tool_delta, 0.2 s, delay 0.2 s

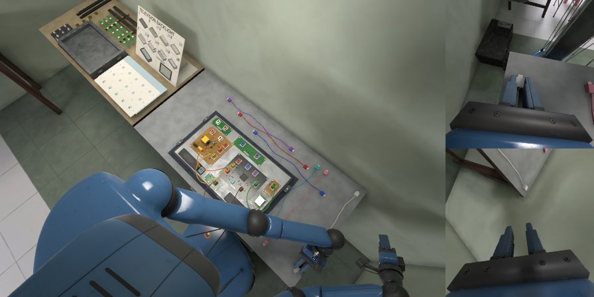R 572 1000 21, 37 59 72, -22 -69 68, 28. L 267 1137 -81, -50 71 -50, -71 0 70, 17. Base. Camera 1155, -5 92 39, 100 6 0

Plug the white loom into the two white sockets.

R498533494498505489500 L504502479501501500483 B500500500
